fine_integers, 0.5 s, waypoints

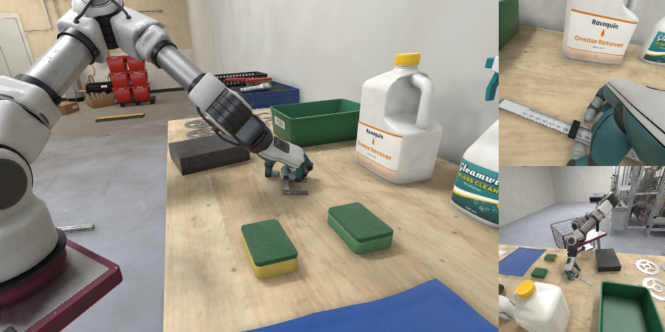R 747 -417 896, 33 14 -93, 39 -92 0, 22, tips 18 21 106, 17 72 108, 6 43 75, -10 40 66. Camera 164 -666 1207, 78 48 -40, 50 -86 -5
74690,-41749,89620,-29618,-6003,-5487,2158,1772,2091,10637,1711,7156,10753,635,4342,7468,-1012,4024,6637

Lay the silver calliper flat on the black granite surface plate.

74747,-41750,89459,-29640,-6002,-5486,1108,1720,2705,10512,1844,5894,10502,638,4342,7217,-1012,4024,6437
